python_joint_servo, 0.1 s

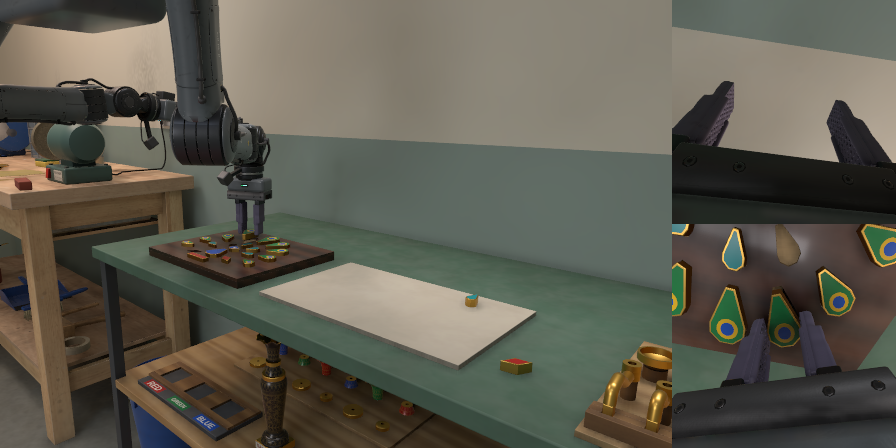R joints 2 -2 -37 87 3 -90 13, 368 -1 47, 0 1 -100, -35 94 1, 32. L joints -40 -6 6 135 -10 -15 -3, 413 246 305, 98 -3 -17, 4 100 4, 94. Torso joints 579. Base. Camera -459 -899 323, 77 60 -21, 61 -79 1
right.servo_j([0.036, -0.035, -0.643, 1.525, 0.058, -1.576, 0.232])
right.gripper.move(0.032)
left.servo_j([-0.691, -0.106, 0.098, 2.354, -0.172, -0.260, -0.046])
left.gripper.move(0.094)
torso.move(0.579)
base.move(0.000, 0.000, 0.000)

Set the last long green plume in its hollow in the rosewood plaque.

right.servo_j([0.039, -0.035, -0.646, 1.505, 0.060, -1.557, 0.235])
right.gripper.move(0.000)
